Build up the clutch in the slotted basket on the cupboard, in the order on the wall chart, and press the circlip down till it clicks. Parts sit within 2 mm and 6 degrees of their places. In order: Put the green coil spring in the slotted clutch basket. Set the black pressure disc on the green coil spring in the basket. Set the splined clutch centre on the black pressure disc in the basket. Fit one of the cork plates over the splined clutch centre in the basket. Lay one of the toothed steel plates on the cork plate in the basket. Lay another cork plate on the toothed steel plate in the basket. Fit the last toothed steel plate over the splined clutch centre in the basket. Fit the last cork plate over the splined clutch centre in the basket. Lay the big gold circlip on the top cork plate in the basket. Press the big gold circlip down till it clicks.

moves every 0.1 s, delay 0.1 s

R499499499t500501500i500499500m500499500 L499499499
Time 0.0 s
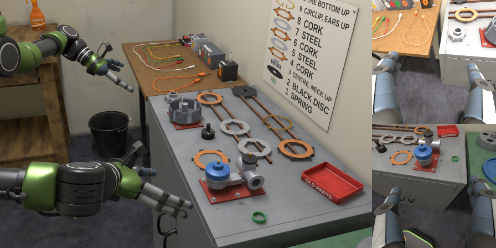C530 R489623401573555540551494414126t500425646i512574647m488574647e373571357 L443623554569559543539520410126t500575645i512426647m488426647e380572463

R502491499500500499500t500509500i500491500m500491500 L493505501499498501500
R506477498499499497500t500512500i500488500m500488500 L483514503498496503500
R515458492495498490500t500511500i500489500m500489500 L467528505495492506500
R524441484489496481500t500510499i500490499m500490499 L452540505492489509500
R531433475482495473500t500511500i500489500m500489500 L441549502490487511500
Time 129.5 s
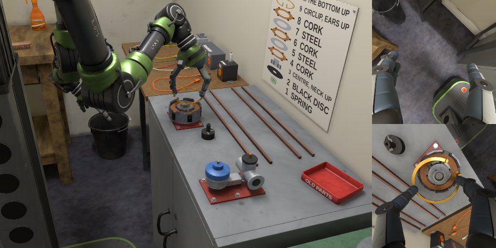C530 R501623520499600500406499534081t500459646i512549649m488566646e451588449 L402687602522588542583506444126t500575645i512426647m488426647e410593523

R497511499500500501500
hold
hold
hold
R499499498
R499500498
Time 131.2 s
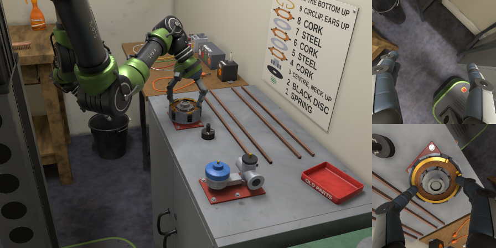C530 R500629519498600500406498535081t500459646i512549649m488566646e451589447 L402687602522588542583506444126t500575645i512426647m488426647e410593523

Rt500488500i500509500
Rt500481500i500511499
Rt500475498i500514498
Rt500482498i500513498
Rt500488499i500509498
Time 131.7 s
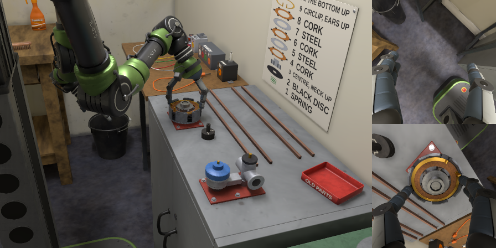C530 R500629519498600500406498534109t500438645i512561648m488566646e451589447 L402687602522588542583506444126t500575645i512426647m488426647e410593523

Ri500505499
Rt500498501
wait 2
R499498500500501501500
R498496500
R498496500
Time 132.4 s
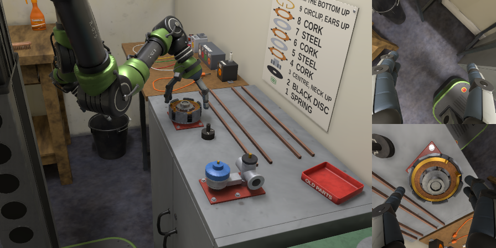C530 R500629519498600500406498535116t500433646i512566647m488566646e451589448 L402687602522588542583506444126t500575645i512426647m488426647e410593523

hold
hold
hold
Rt500514501i500490501
Ri500489501
Rt500513500i500489501
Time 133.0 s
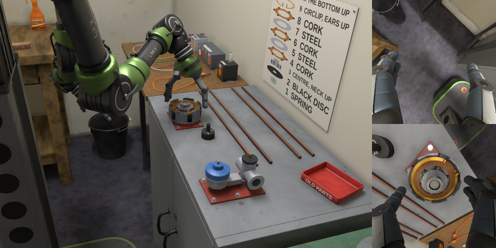C530 R500628520497600500406498535103t500442647i512559648m488566646e451589448 L402687602522588542583506444126t500575645i512426647m488426647e410593523

Rt500511499i500491500
Ri500492499
Ri500493499
Ri500495499
hold
hold
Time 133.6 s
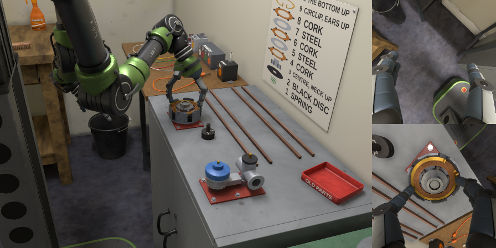C530 R500628520497600500406498535086t500453646i512546647m488566646e451589448 L402687602522588542583506444126t500575645i512426647m488426647e410593523

Ri500499500
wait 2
R499501499
R499504499
R499506499
R499508499
R499508499
R499509498i500499500
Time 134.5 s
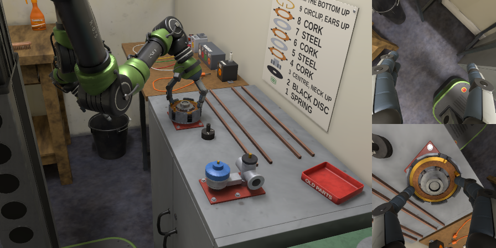C530 R500630520497600500406498535086t500453646i512546646m488566646e451589448 L402687602522588542583506444126t500575645i512426647m488426647e410593523

R499511498
R499513498500500500500
R499513498t500501500i500498502
R499514498t500502500i500497503
R499514498t500503501i500495504
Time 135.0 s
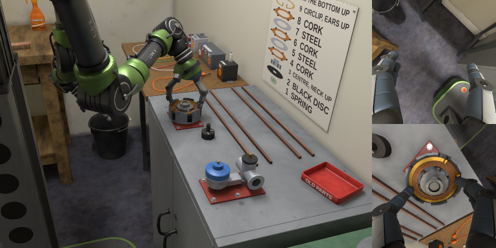C530 R500630520497600501406497535087t500452645i512547645m488566646e451589448 L401687602522588542583506444126t500575645i512426647m488426647e410593523

hold
Rt500501501i500499500
Rt500502501
Rt500503502
Rt500504502
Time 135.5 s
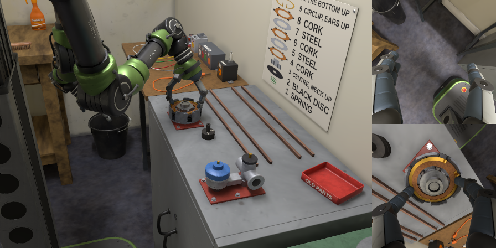C530 R500630520498600501407497535087t500452645i512547645m488566646e451589448 L401687602522588542583506444126t500575645i512426647m488426647e410593523

R499511498t500505502i500498502
R499508498t500505501i500497503
R499506498t500506501i500495504
R499505498t500506500i500494504
Rt500506499i500493503
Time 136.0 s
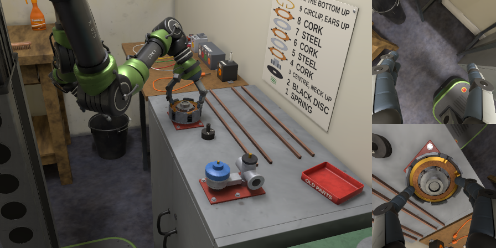C530 R500630520498600500407498535086t500453646i512547647m488566646e451589448 L402687602522588542583506444126t500575645i512426647m488426647e410593523

Rt500505498i500493501
Rt500504497i500492499
Rt500501498i500496498
Rt500499499i500499497
Rt500496501i500500497
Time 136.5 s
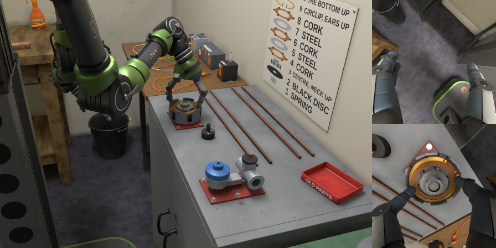C530 R500630520497600501407497535083t500455644i512546647m488566646e451589448 L402687602522588542583506444126t500575645i512426647m488426647e410593523

Rt500494503
R499504497
Rt500498502i500500503
Rt500498501i500496504
R499504498t500497500i500493504
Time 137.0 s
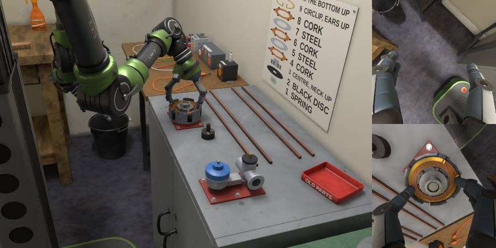C530 R499630520498600500407498535085t500454646i512545645m488566646e451589448 L401687602522588542583506444126t500575645i512426647m488426647e410593523

R500505499i500494503
Rt500496499i500497503
R502505499t500497498i500499501
R502505498
R502504498
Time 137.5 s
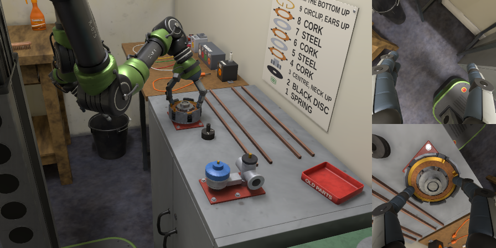C530 R499630520497600501406497535085t500453645i512544648m488566646e451589448 L401686602522588542583506444126t500575645i512426647m488426647e410593523

R502504497
Rt500500502i500502498
R500503496t500501503i500504497
Rt500502504i500506496
R498504497i500504497
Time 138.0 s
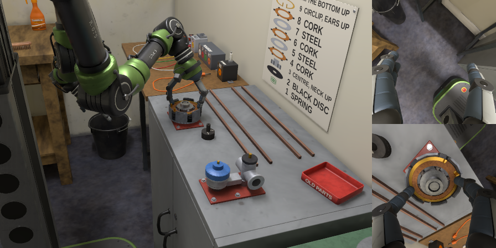C530 R500630520497600501406497535086t500453646i512547646m488566646e451589448 L402687602522588542583506444126t500575645i512426647m488426647e410593523

R499504498i500502499
R499504499t500500499i500498501
R500499499500500500500i500497502
Ri500497502
R500499498i500495503
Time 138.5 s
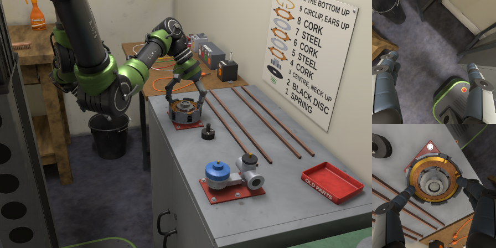C530 R500630520499600500406499535086t500454647i512548645m488566646e451589448 L402687602522588542583506444126t500575645i512426647m488426647e410593523

Ri500498501
hold
Ri500498500
R499499499i500498499
R499498499t500500499
R499496499
R500495499i500501500
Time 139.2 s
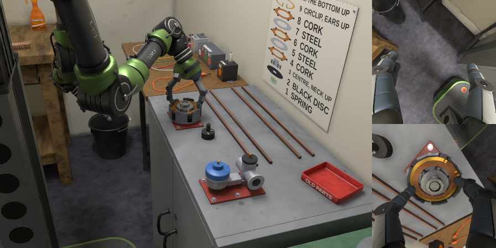C530 R500630520498600500406498535084t500454646i512544646m488566646e451589448 L402687602522588542583506444126t500575645i512426647m488426647e410593523

R500495499
hold
R499498498
hold
hold
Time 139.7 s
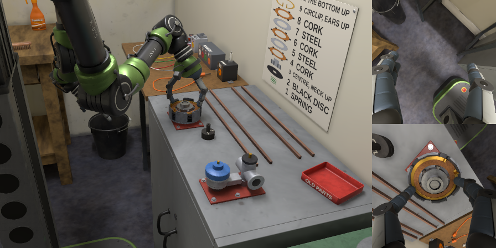C530 R500628520498600500406498535084t500454646i512545646m488566646e451589448 L402687602522588542583506444126t500575645i512426647m488426647e410593523

R499499499
R499498499
hold
R500498499
R500498499
R500497498
hold
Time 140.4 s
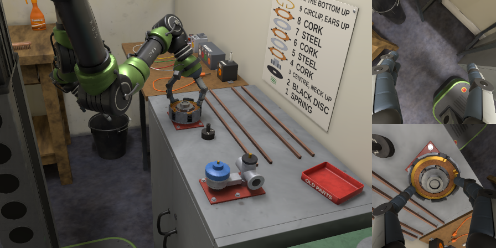C530 R500628520498600500406498535084t500454646i512545646m488566646e451589448 L402687602522588542583506444126t500575645i512426647m488426647e410593523

hold
R499499499
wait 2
Rt500491500i500509500
Rt500490500
hold
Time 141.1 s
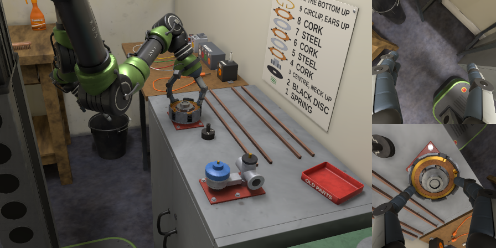C530 R500627520498600500406498535093t500448646i512551647m488566646e451589448 L402687602522588542583506444126t500575645i512426647m488426647e410593523

hold
Rt500499500
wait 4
R499503498
R498506497
R498508497
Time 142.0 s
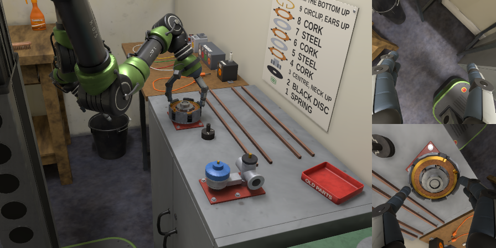C530 R500628519498600500406498535098t500445646i512554646m488566646e451589448 L402687602522588542583506444126t500575645i512426647m488426647e410593523

R499507498
hold
hold
R499500499
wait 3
Ri500491500
Rt500503500i500483500
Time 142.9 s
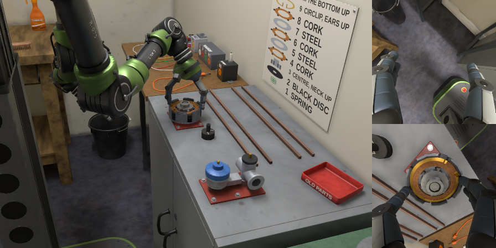C530 R500630519498600500406498535098t500445646i512553646m488566646e450589447 L402687602522588542583506444126t500575645i512426647m488426647e410593523

Rt500515499i500483500
Ri500486500
Ri500487500
Ri500490500
Rt500503500i500494500
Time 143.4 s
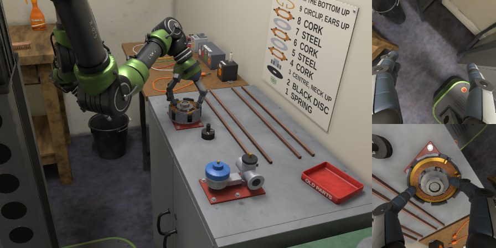C530 R500630519498600500406498535075t500457645i512534647m488566646e450589447 L402687602522588542583506444126t500575645i512426647m488426647e410593523

Ri500494500
Ri500493500
Ri500491499
Ri500491499
Ri500490498
Ri500490497
Rt500502500i500491497
Rt500500501i500492497
Rt500498502
Rt500497502
Rt500496501i500495500
Rt500496499i500496501
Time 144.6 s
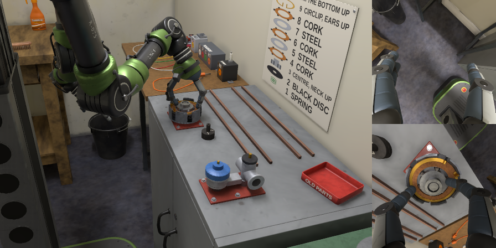C530 R499630519498600500406498535076t500455647i512529645m488566646e450589447 L402687602522588542583506444126t500575645i512426647m488426647e410593523

Rt500496498i500498502
Ri500499503
Rt500498498i500501502
Rt500499499i500502502
Ri500503500
Ri500504499
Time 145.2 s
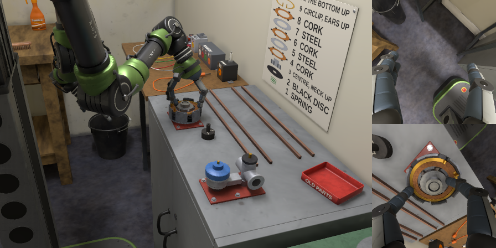C530 R500629519498600500406498535080t500451644i512531648m488566646e451589448 L402687602522588542583506444126t500575645i512426647m488426647e410593523

Ri500504497
Ri500504497
Ri500502498
R500498499500500499500t500499499i500499500
R500495499t500498499i500498501
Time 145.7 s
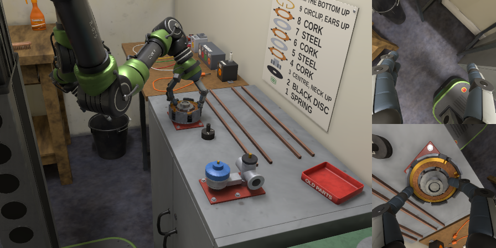C530 R500630519498600500406498535082t500451644i512534645m488566646e451589447 L402687602522588542583506444126t500575645i512426647m488426647e410593523

R500494499500500499500i500497502
R499494499
Rt500499499
R499498499
hold
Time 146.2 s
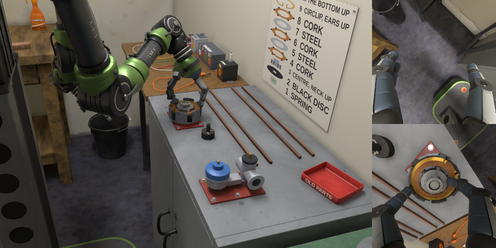C530 R500628520499600500406499535083t500449643i512531647m488566646e451589448 L402687602522588542583506444126t500575645i512426647m488426647e410593523

hold
Rt500494502i500517501
Rt500495503
Ri500517500
Ri500514499
hold
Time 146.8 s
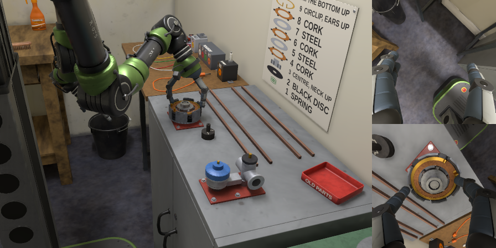C530 R500628520499600500406499535097t500443645i512549648m488566646e451589448 L402687602522588542583506444126t500575645i512426647m488426647e410593523

hold
hold
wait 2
R500502499
R500504499
R499506499
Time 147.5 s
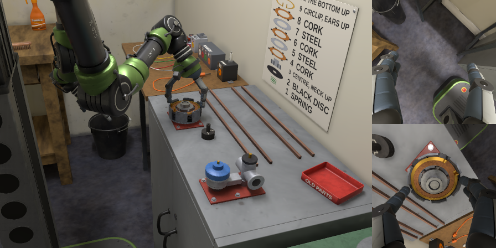C530 R500629520499600500406499535100t500443645i512555647m488566646e451589448 L402687602522588542583506444126t500575645i512426647m488426647e410593523

R499505499
hold
hold
Ri500501499
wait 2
Rt500513500i500497500
Ri500483501
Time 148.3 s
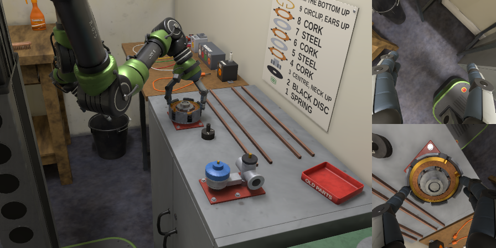C530 R500630520499600500406499535100t500443645i512556646m488566646e450589448 L402687602522588542583506444126t500575645i512426647m488426647e410593523

Rt500513500
Rt500514499
Rt500515498
Rt500514498
Rt500512499
